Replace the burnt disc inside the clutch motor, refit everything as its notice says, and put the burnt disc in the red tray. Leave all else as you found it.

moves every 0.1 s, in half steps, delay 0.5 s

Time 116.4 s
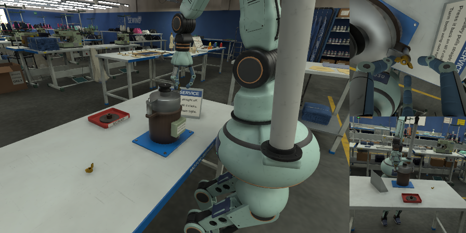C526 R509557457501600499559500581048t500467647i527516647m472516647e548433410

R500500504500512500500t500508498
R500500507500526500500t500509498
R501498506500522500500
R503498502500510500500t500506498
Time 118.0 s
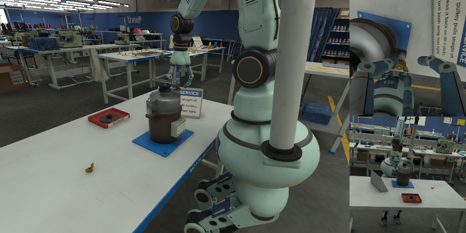C526 R507557459500600500579500561045t500471646i527516647m472516647e546433412

R504500505500524500500
hold
hold
R504500500500516500500
R508498503500528500500
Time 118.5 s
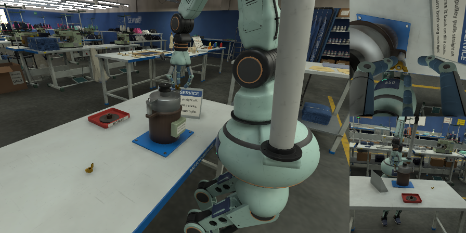C526 R507557460500600500583500556047t500468647i527516647m472516647e546433412

R505498503500520500500
R502500501
hold
hold
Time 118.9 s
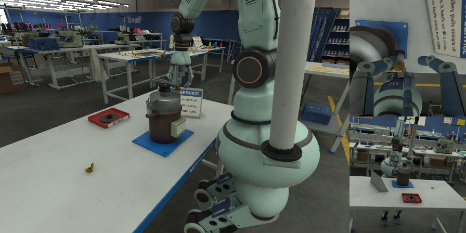C526 R508557460500600500588500548047t500468647i527516647m472516647e546433412

R507500500500516500500
R512500500500528500500
R509500501500520500500
R502500501500508500500
hold
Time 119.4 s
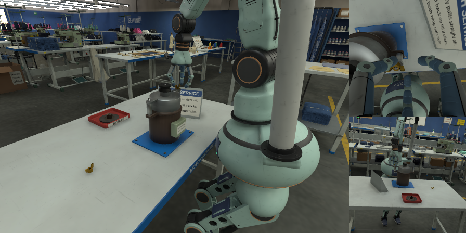C526 R509557461500600500593500537047t500468647i527516647m472516647e546433412

hold
R507500497500514500500
R512500496500528500500
R510500499500522500500
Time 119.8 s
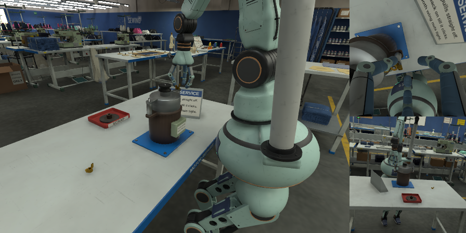C526 R510557461500600500597500524047t500468647i527516647m472516647e547433411

hold
hold
hold
R505500496500514500500
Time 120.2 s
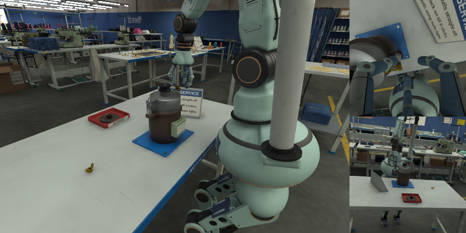C526 R511557461500600500598500519047t500468647i527516647m472516647e547433411

R512500493500528500500
R510500495500522500500
hold
hold
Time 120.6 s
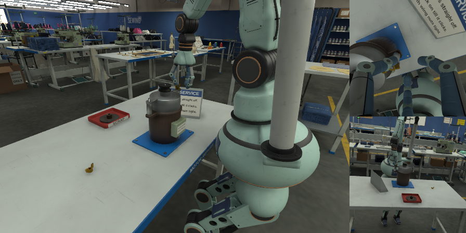C526 R512557461500600500600500509047t500468647i527516647m472516647e548433411

hold
R504500493500514500500
R509500489500528500500
R508500491500522500500
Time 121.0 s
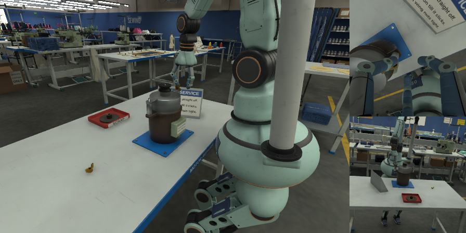C526 R514557460500600500600500496047t500468647i527516647m472516647e549433410

Rt500502500
hold
Rt500504499
hold
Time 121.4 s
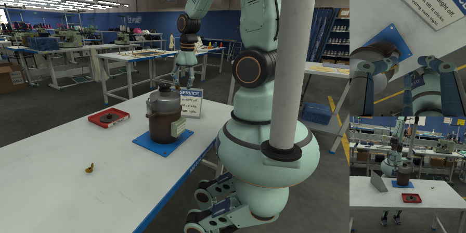C526 R514557459500600500599500488048t500467647i527516647m472516647e549432409

R503500495500508500500t500505499
R509500487500524500500
R509500487500524500500t500505499
Rt500506499
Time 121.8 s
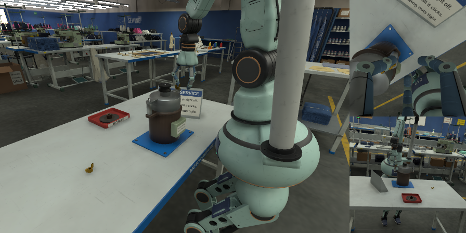C526 R515557458500600500598500481049t500466647i527516647m472516647e550432408

R505502496498502499500
Rt500507498
Rt500508498
R505500492500508500500t500509498
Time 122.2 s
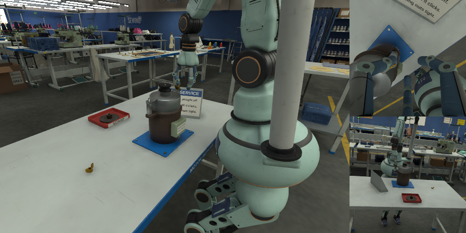C526 R515557457500600501596500471049t500466647i527516647m472516647e551432407

R506500483500524500500
R508502481498524499500t500510497
Rt500512497
Rt500514496
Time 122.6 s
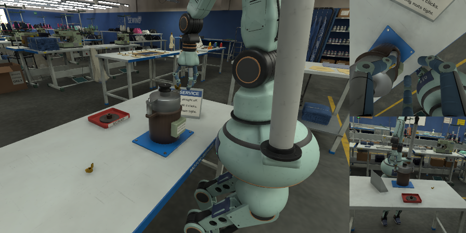C526 R516557457500600500595500468049t500465647i527516647m472516647e551432407

Rt500515496
Rt500516495
Rt500517495
Rt500518495
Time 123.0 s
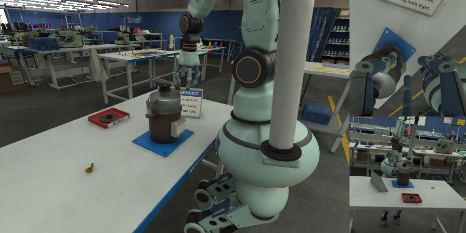C526 R516557455500600501589501455051t500463648i527516647m472516647e552432406

Rt500518495
R499500497t500519495
R493500503t500519494
R488498507
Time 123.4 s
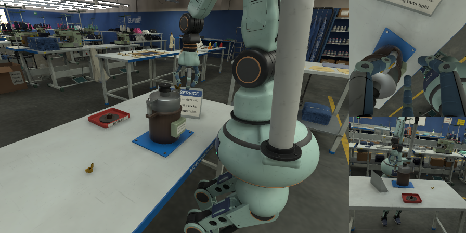C526 R516557455500600501589501455050t500464647i527516647m472516647e552432406

R486488507
R489458502
R492432495500494500500t500505498
R477424476500488500500t500494502
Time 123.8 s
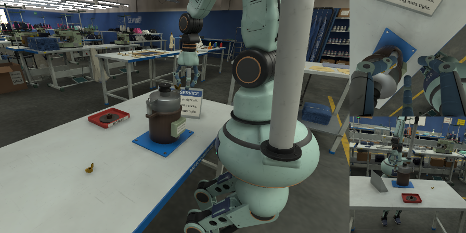C526 R515557456500600501589500455047t500468647i527516647m472516647e552432406

R456432457500482500500t500488504
R440450442499478502500t500488504
R429468433499478502500
R422484426497476501500
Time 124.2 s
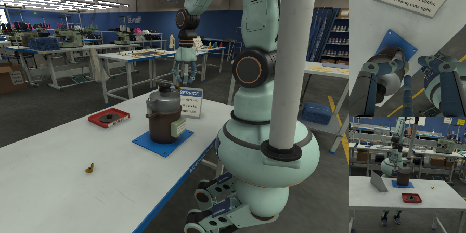C526 R512551457500600500590500456038t500482642i527516647m472516647e552432406

R421496423497474501500
R421504423497474501500
R421512423499472502500
R421520423499472502500
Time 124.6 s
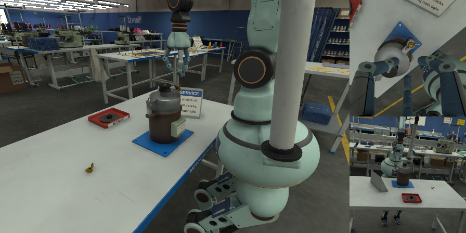C526 R502538447500600501595500469046t500471646i527516647m472516647e560431399

R425524425497472501500
R425530428497472501500
R424536427499470502500
R426542426499470502500
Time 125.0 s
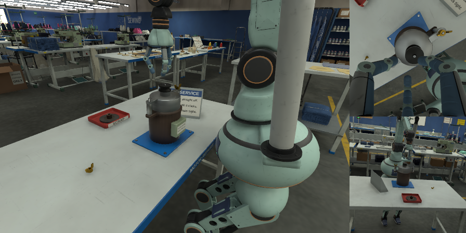C526 R485537430500600501599500487047t500469646i527516647m472516647e557431403

R430546428499470502500
R430552431499470502500
R433556435497472501500
R433562438497472501500
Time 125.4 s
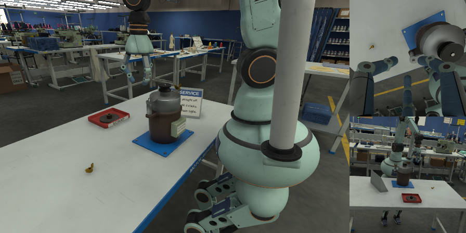C526 R469542415501600501600499509047t500469646i527516647m472516647e544433406

R435568439499472502500
R440576442499472502500
R447582446499472502500
R452586452499474502500
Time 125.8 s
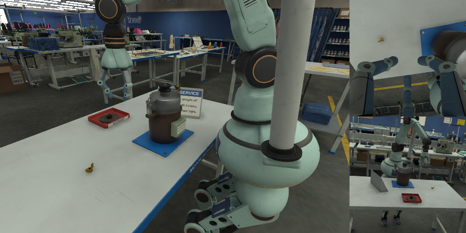C526 R453552399501600501595499531047t500469646i527516647m472516647e527439404

R458592458499476502500
R464600467499476502500
R473602475499478502500
R484594485499482502500
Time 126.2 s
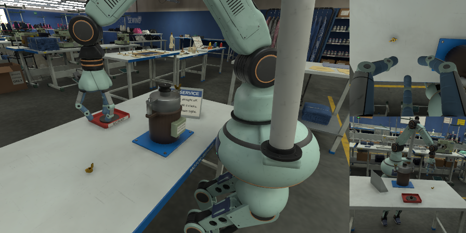C526 R440567386501600501586499550047t500469646i527516647m472516647e509450399

R491576492501486503500
R497544498
R500516500499498502500
hold
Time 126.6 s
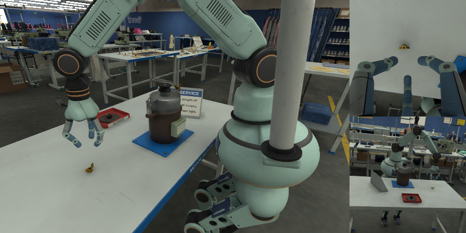C526 R431587378501600500576499565047t500469646i527516647m472516647e495464393

hold
R500502500500462500500
R499506502500424500500
R499506502500410500500
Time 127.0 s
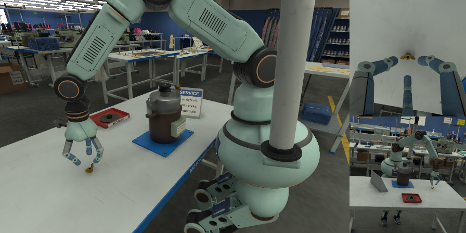C526 R429600376500600501570499571047t500469646i527516647m472516647e488475390

R500506500500410500500
R500506500500410500500
R500504500501410503500
R499504502501410503500
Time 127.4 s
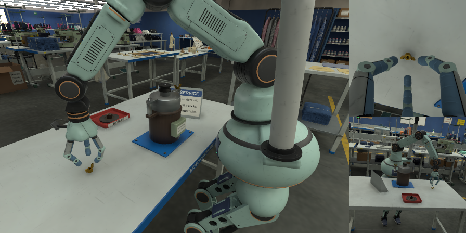C526 R429600376500600500555500584047t500469646i527516647m472516647e487475391

R497504501500410500500
R498506499500410500500
R500506500500410500500
R500504500502410501500
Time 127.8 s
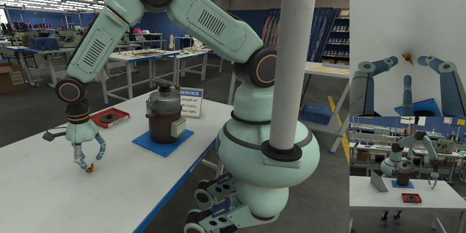C526 R429602376500600500489500599047t500469646i527516647m472516647e487476391

R500504500502408501500
R500506500500410500500
R499506502500410500500
R499506502500410500500
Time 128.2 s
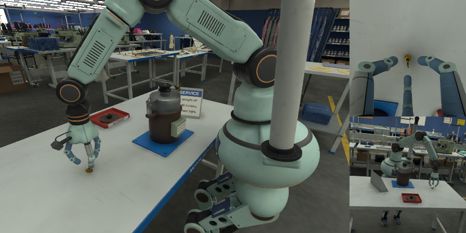C526 R429603376500600500429500570047t500469646i527516647m472516647e486477391

R500506500502410501500
R500506500502410501500
R500510500500416500500t500506500i495497500m506497500
R500526500500446500500t500512500i490494500m511494500
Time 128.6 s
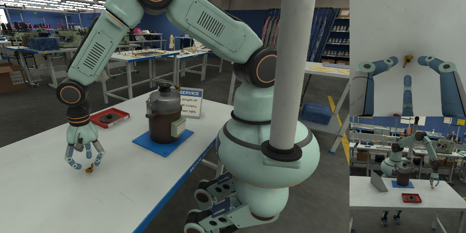C526 R429604377500600500400500509047t500469646i527516647m472516647e486477391

R500542500500480500500t500505500i496497500m505497500
R501532498500496500500t500505500i496497500m505497500
Rt500505500i496497500m505497500
Rt500505500m505498500
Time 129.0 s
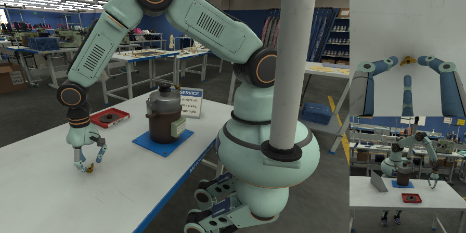C526 R429605377500600500417500445046t500469646i527516647m473516647e485478391

R500502500t500505500i495497500m505497500
Rt500505500i495497500m505497500
Rt500505500i495498500m505497500
Rt500505500i495497500m501500500
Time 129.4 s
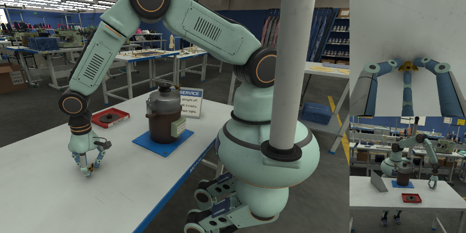C526 R428611377500600500427500432029t500478647i520512647m480511647e483483390

Rt500500499i494497499m501500499
Rt500504498i494497497m507496497
Rt500509496i489494494m514492493
Rt500514494i484491490m520489489
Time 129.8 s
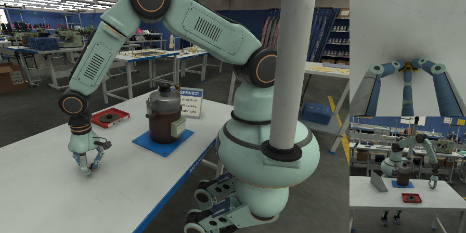C526 R428611377500600500427500432017t500484647i515508647m485508647e483483390

Rt500513493i483491489
hold
Rm518491490
hold
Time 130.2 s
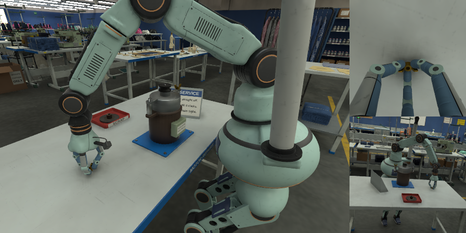C526 R428611376500600500427500432015t500486647i513507647m485508647e483483390

hold
R502478501
R503454502
R508428505
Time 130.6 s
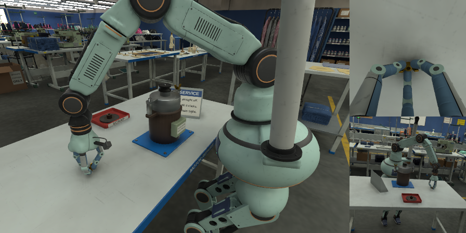C526 R428611377500600500427500432012t500488646i513507647m487507647e483483390

R516414513
R528408523
R536408528500502500500
R543414533
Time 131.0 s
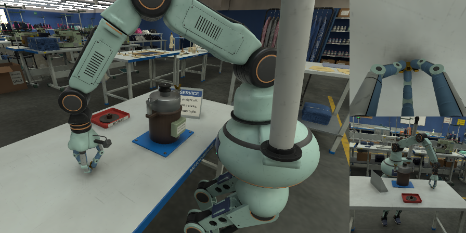C526 R429608377500600500427500432012t500488646i513507647m487507647e484481390

R547418538
R551424543
R556426546501502498500
R559430545
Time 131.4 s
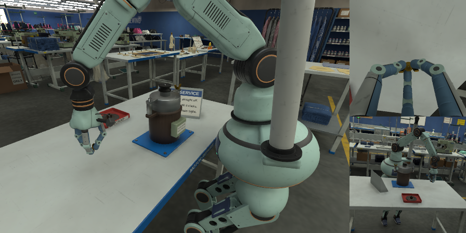C526 R433590380500600500427499432012t500488646i513507647m487507647e492468393

R561432546
R563436550
R564440551
R566442552501502498500
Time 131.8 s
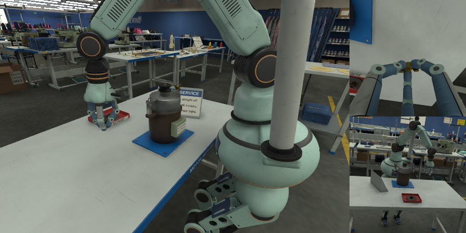C526 R444572389499600500426499433012t500488646i513507647m487507647e506452399

R568446553
R566458552
R559472548
R544498535
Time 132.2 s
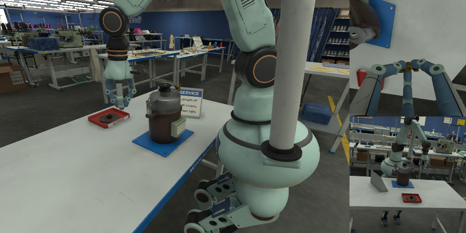C526 R458557399499600500426499433012t500488646i513507647m487507647e524441404

R528518523t500511495i482491490m519491489
R511516512
hold
hold
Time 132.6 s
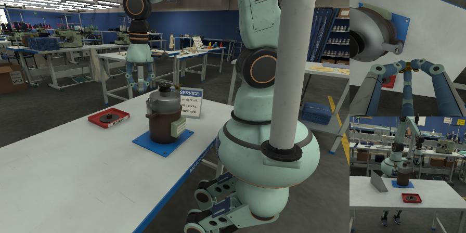C526 R473547410499600500425499434012t500488646i513507647m487507647e542434406

hold
R501516498
R501532498
R501534498
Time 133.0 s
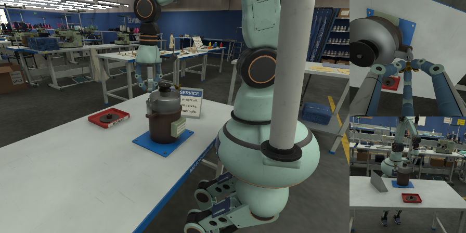C526 R478549415500600500425500434012t500487646i513507647m487507647e546433406

R501526498
R500518500
R500514500500508500500
R500508500500546500500
R502502501500586500500
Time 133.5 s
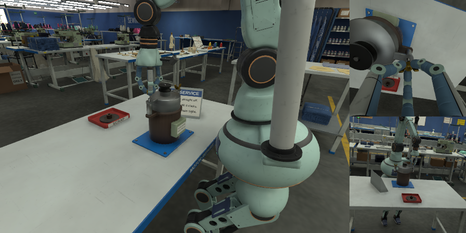C526 R478552414500600500425500434012t500487646i513507647m487507647e544433406

R503502499500604500500i481493489m517489489
R501502498498610499500
R501502498498610499500i480495490m516488490
R500502500498602499500
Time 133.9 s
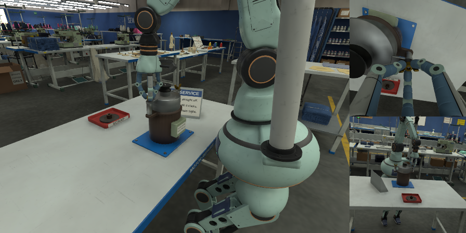C526 R478557414500600500424500436012t500488646i513507647m487508647e541434407

R502502501500564500500
R502502501500522500500
Ri479495489
hold
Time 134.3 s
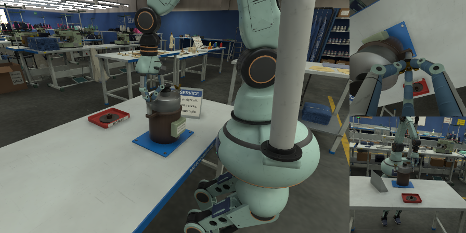C526 R479557414500600500400500491012t500488646i514506647m488509647e541434407

Rt500514492i474493485m520486486
R502500501t500525484i463485471m532479473
Rt500523485i467484475m530481476
Rt500508496i487494494m511493494
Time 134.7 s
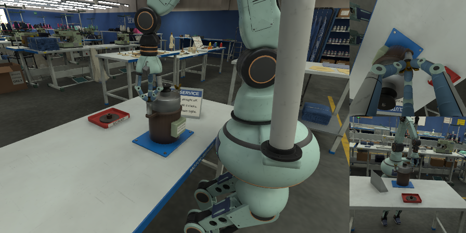C526 R479557414500600500412500548012t500488646i514506647m488508646e541434407

Rt500498500i501500500m499502500
Rt500496500i503501500m497503500
Rt500495500i504503500m496503500
Rt500481500i514509499m485508499
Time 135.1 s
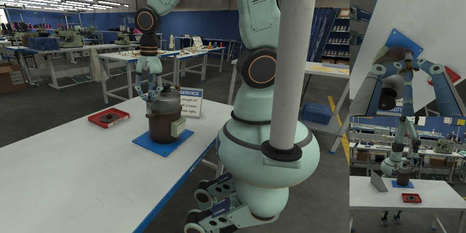C526 R479557414500600500412500548011t500488646i514507647m488507646e541434407

Rt500483501i515511499m487507500
Rt500489500i510508499m490505500
Rt500497500i502502500
hold
